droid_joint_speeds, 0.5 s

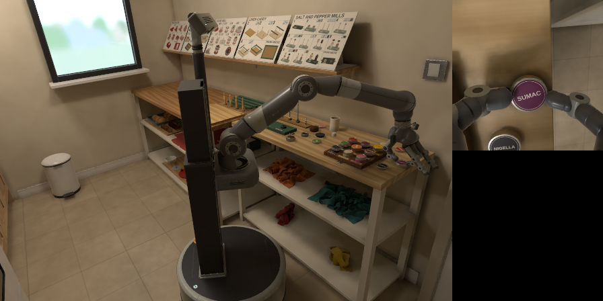R joints 3 48 -11 60 -11 77 31, 791 -113 15, 15 -1 -99, 39 -92 7, 38, tips 0 -30 158, 30 122 159, 0 31 161, -30 123 158. Torso joints 566. Base. Camera 3 -1243 675, 2 91 -42, 100 -5 -8

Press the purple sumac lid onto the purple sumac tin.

[-0.01, -0.15, 0.07, 0.02, -0.09, 0.16, -0.33, 0.85, 0.000, 0.010, -0.006, 0.000, -0.025, 0.019, 0.000, -0.016, -0.009, 0.000, -0.022, 0.014, 0.000, 0.000, 0.000, 0.000]
